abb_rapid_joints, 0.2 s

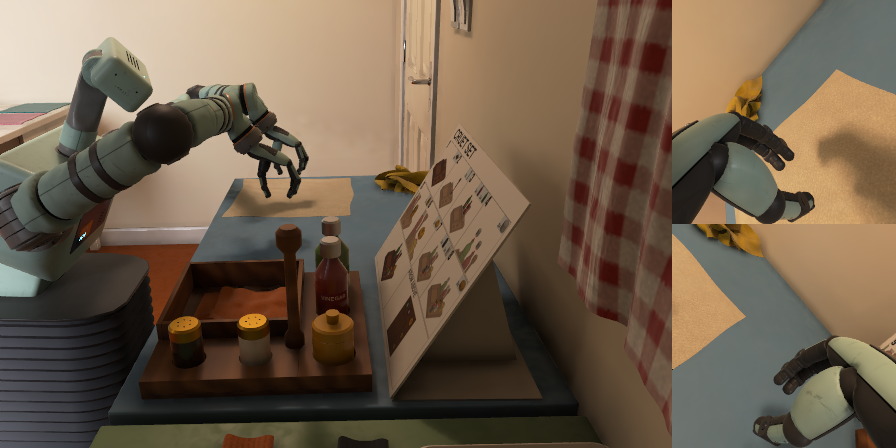R joints 142 45 -87 105 110 -99 123, 570 22 92, 2 0 -100, 100 -1 2, 34, tips 12 16 105, 18 63 105, 4 62 105. L joints 112 91 -64 123 105 -92 89, 576 242 76, 1 0 -100, -100 1 -1, 34, tips 13 -16 104, 18 -63 105, 4 -62 105. Torso joints 46. Base. Camera 697 -1151 482, 0 93 -37, 100 0 -2
T_ROB_R: MoveAbsJ [141.8,45.1,-87.2,104.7,110.2,-99.4,122.7], vmax, fine, tool0;
T_ROB_R: g_MoveTo 33.8;
T_ROB_R: Set_thumb [12.3,16.1,104.6];
T_ROB_R: Set_index [17.6,62.6,105.5];
T_ROB_R: Set_middle [3.8,62.4,105.0];
T_ROB_L: MoveAbsJ [112.0,91.2,-64.4,123.2,105.0,-92.2,89.4], vmax, fine, tool0;
T_ROB_L: g_MoveTo 33.6;
T_ROB_L: Set_thumb [12.6,-16.4,104.2];
T_ROB_L: Set_index [17.7,-62.7,105.5];
T_ROB_L: Set_middle [3.5,-62.4,105.1];
Set_torso [45.6];
Set_base [0.0,0.0,0.0];

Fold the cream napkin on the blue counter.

T_ROB_R: MoveAbsJ [141.8,45.4,-87.1,104.9,110.2,-99.3,122.7], vmax, fine, tool0;
T_ROB_R: g_MoveTo 34.2;
T_ROB_R: Set_thumb [12.5,15.8,104.6];
T_ROB_R: Set_index [17.6,62.6,105.4];
T_ROB_R: Set_middle [3.8,62.8,105.8];
T_ROB_L: MoveAbsJ [112.2,91.0,-64.4,123.2,105.1,-92.4,89.7], vmax, fine, tool0;
T_ROB_L: g_MoveTo 33.9;
T_ROB_L: Set_thumb [12.7,-16.1,104.2];
T_ROB_L: Set_index [17.7,-62.8,105.4];
T_ROB_L: Set_middle [3.6,-62.5,105.1];
Set_base [0.0,53.6,-0.1];
